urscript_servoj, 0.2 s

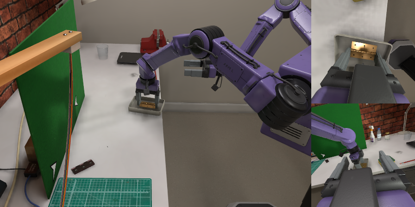R joints 127 16 33 121 -47 70 -43, 547 21 191, 77 64 -3, 64 -77 -2, 94. L joints 115 -6 2 62 24 -56 -43, 644 161 22, 8 -12 -99, -85 -52 0, 74. Torso joints 644. Camera -91 910 673, 57 -63 -53, -72 -69 4
servoj([2.2106, 0.2768, 0.5730, 2.1081, -0.8162, 1.2261, -0.7504]) # right
rq_move(0) # right
servoj([2.0096, -0.1013, 0.0391, 1.0779, 0.4220, -0.9847, -0.7519]) # left
rq_move(54) # left
set_torso([0.644])

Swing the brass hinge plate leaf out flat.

servoj([2.2088, 0.2764, 0.5728, 2.1057, -0.8170, 1.2253, -0.7491]) # right
servoj([1.9950, -0.1020, 0.0381, 1.0695, 0.4180, -0.9754, -0.7561]) # left
rq_move(79) # left
